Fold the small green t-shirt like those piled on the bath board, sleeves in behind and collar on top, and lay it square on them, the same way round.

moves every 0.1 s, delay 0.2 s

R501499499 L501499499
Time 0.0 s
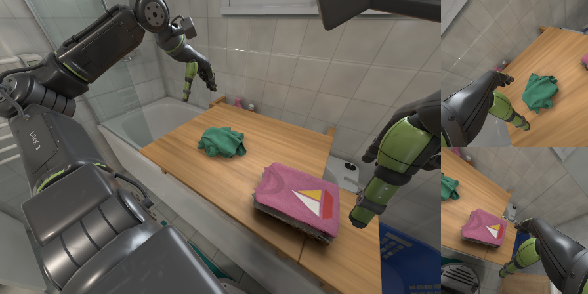C540 R546538280500600500569500572096t515488623i521606624m504606625r487607622l472604602e592494215 L485545373500600501432501427096t515512623i521394624m504394625r487393622l472396602e409532323 E543540

hold
R502499498 L502499499 B500501500
R503500498 L503499498 B500502501
R503500497 L504499497 B500503501
R503500496 L504499496 B501504501
R505499495 L505499495 B501506501
R506499494 L507499495 B501507501
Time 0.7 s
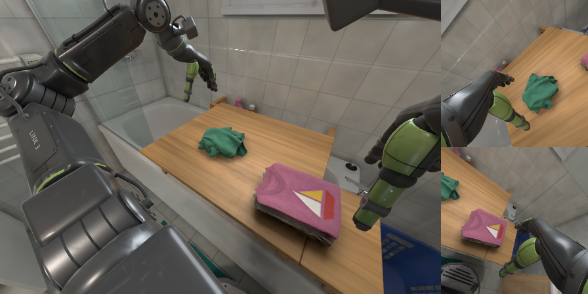C540 R547538279500600500569500572096t515488623i521606624m504606625r487607622l472604602e592494214 L486545372500600501432501427096t515512623i521394624m504394625r487393622l472396602e410532323 E543540

R506500494500501500500 L507499495500501500500 B500507502
R507500492 L508499494 B500507502
R508499491 L509499492 B501509502
R508499491 L510499492 B501510502
R508500492 L510499493 B501511503
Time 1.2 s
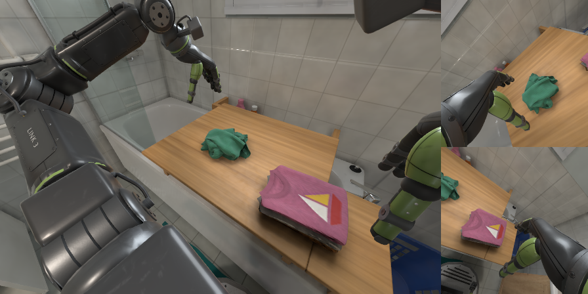C540 R550538276500600500570500572096t515488623i521606624m504606625r487607622l472604602e595495211 L489545369500600501431501428096t515512623i521394624m504394625r487393622l472396602e410530322 E543540

R509500490500501500500 L511499492500501500500 B501511503
R510499489 L512498490 B501512503
R511499488 L513499489 B501513503
R511500488 L513499489 B501514503
R511500488500501500500 L513500489500501500500 B501514503
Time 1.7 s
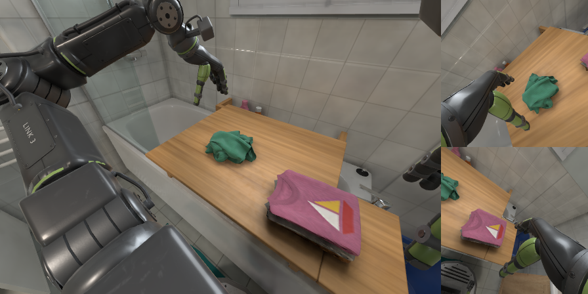C540 R554538271500600500570499571096t515488623i521606624m504606625r487607622l472604602e598497205 L495545365500600501430501428096t515512623i521394624m504394625r487393622l472396602e412525322 E543540

R511500487 L514499489 B501515504
R512500485 L515498488 B501515504
R512499486499501500500 L514499488 B501516504
R513499486 L515499487500501500500 B502516504
R513500486500501500500 L515499487 B502517504
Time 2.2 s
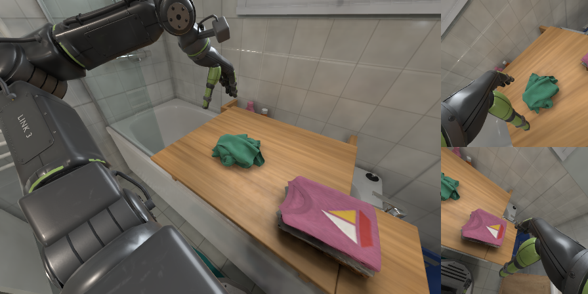C540 R560538264500600500571499570096t515488623i521606624m504606625r487607622l472604602e603500198 L502545359500600501430501429096t515512623i521394624m504394625r487393622l472396602e415519321 E543540

R513500486 L516499487 B501517504
R513500485500501500500e505508480 L516499487500501500500 B501517504
R513499483 L515499486 B502517504
R513499484500501500500 L516498486500501499500 B502517504
R513500485 L516499486 B501517504
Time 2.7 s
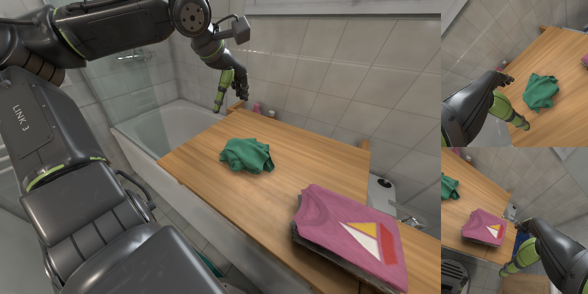C540 R567538256500600500572500569096t515488623i521606624m504606625r487607622l472604602e606504189 L509545352499600501428500430096t515512623i521394624m504394625r487393622l472396602e419513320 E543540

R513500485500501500500 L516499486500501500500 B501518505
R513499484500501500500 L515499486 B501518505
R512500485 L515499487 B502517504
R512500485499501500500 L515500487500501500500 B502517504
R513500485 L516499487 B501517504
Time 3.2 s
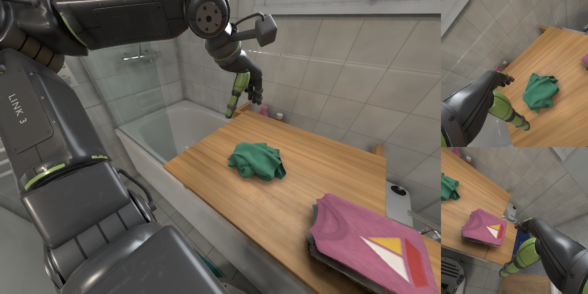C540 R573538248500600500573499568096t515488623i521606624m504606625r487607622l472604602e609510179 L518545345500600501427501431096t515512623i521394624m504394625r487393622l472396602e424506318 E543540

R512499486500501500500 L515499488 B501516504
R511499485 L514499487 B501516504
R511500485 L514499487500501500500 B502516504
R510500487500501500500 L513500488 B501515503
R510500488 L512499489499501499500 B501515503
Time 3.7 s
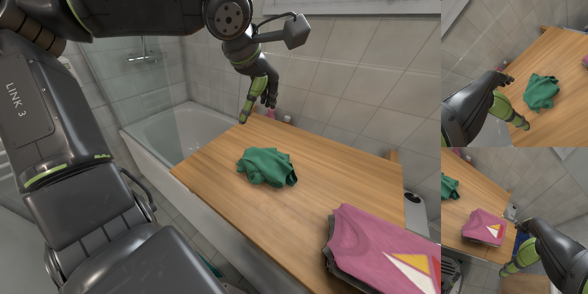C540 R580538240500600500574500567096t515488623i521606624m504606625r487607622l472604602e610519170 L526545337499600501426501432096t515512623i521394624m504394625r487393622l472396602e431498317 E543540

R510499488 L512499489 B501514503
R509499489 L511499490500501500500 B501513504
R509500489500501500500 L511500490 B501513503
R509500489 L511499491 B501512503
R508499490 L509499491 B501511503
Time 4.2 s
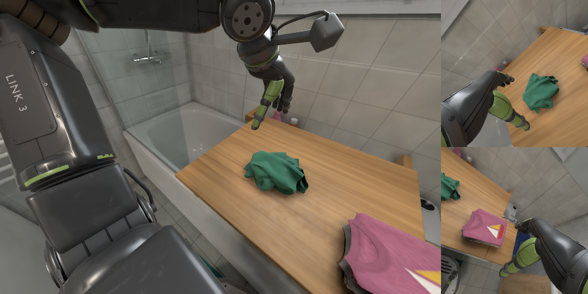C540 R584538234500600500575500566096t515488623i521606624m504606625r487607622l472604602e611523164 L532545332500600501425500433096t515512623i521394624m504394625r487393622l472396602e436495315 E543540

R507499492 L509499492500501500500 B501510503
R506500492499501500500 L508500493 B501510502
R506500493 L507500494 B501509502
R505499494 L506500494 B501508502
R504499494 L506499495 B501507502
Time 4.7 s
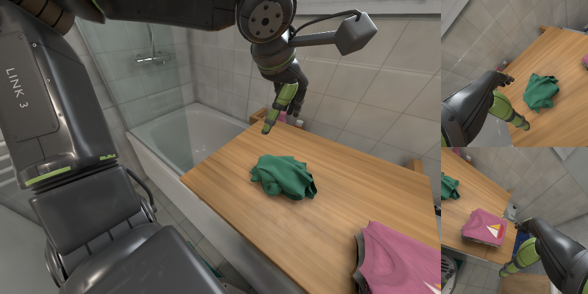C540 R588538229500600500576500565096t515488623i521606624m504606625r487607622l472604602e610528160 L536545327499600501425500434096t515512623i521394624m504394625r487393622l472396602e441492313 E543540

R504500495 L505499496 B500506501
R503500496 L504499497 B500504501
R502499497 L503499497 B500503501
R502499498 B501503501
R502500499 L501500500
